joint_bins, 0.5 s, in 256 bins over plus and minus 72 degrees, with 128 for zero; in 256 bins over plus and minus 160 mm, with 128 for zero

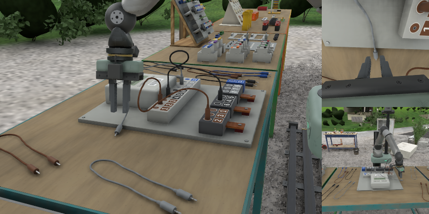R joints -5 45 14 89 2 46 96, 594 192 863, -3 20 -98, -99 -13 0, 21. Torso joints 502. Base. Camera 205 916 1170, 33 -88 -35, -94 -35 -1

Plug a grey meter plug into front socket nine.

138 135 138 129 137 121 116 39 128 128 128 128
